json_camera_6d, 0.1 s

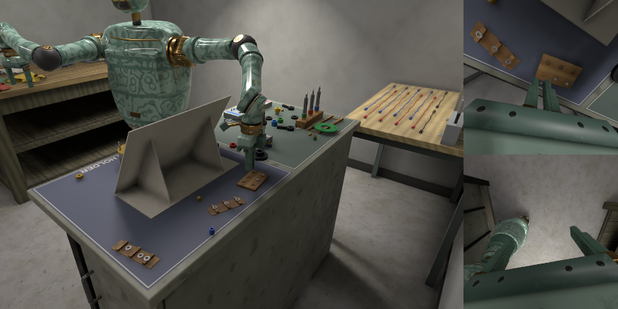R -953 -323 1380, 0 89 47, -91 -19 36, 110. L 59 37 982, 0 89 46, 42 -42 81, 10. Base. Camera 578, 0 -89 -46
{"right": {"position": [-0.953, -0.323, 1.380], "rotation": [-0.407, 0.425, -0.809, -0.914, -0.188, 0.360], "gripper": 0.110}, "left": {"position": [0.059, 0.037, 0.982], "rotation": [-0.910, -0.189, 0.370, 0.415, -0.422, 0.806], "gripper": 0.010}, "base": [0.000, 0.000, 0.000]}

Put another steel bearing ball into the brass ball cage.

{"right": {"position": [-0.953, -0.322, 1.380], "rotation": [-0.406, 0.425, -0.809, -0.914, -0.188, 0.360], "gripper": 0.110}, "left": {"position": [0.031, -0.002, 0.959], "rotation": [-0.834, -0.257, 0.489, 0.552, -0.394, 0.734], "gripper": 0.000}, "base": [0.000, 0.000, 0.000]}
